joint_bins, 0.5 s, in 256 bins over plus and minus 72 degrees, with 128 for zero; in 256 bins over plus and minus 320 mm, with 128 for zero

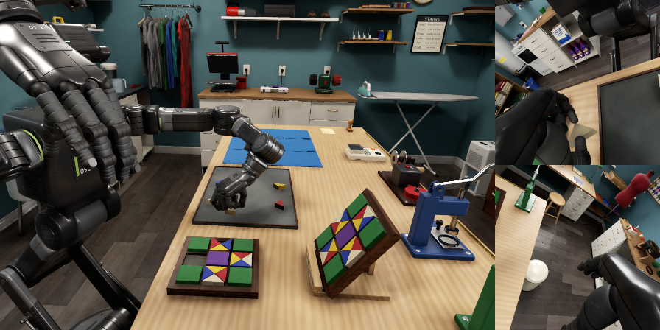R joints 126 45 -76 55 -99 97 -171, 556 -398 416, 0 0 -100, 100 0 0, 96, tips 15 -12 123, 21 106 124, 4 106 125, -13 107 122, -28 104 102. L joints 93 32 -93 76 130 -89 -92, 459 121 61, -4 -2 -100, 70 71 -4, 11, tips 17 -28 107, 18 -64 109, 6 -44 69, -10 -41 61, -21 -40 55. Torso joints 269. Camera 854 -631 540, -38 85 -36, 91 41 2

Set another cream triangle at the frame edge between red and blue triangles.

128 128 128 128 128 128 128 255 128 128 128 128 128 128 128 128 128 128 128 128 128 128 128 134 133 120 150 114 179 195 20 128 128 128 128 128 128 128 128 128 128 128 128 128 128 128 128
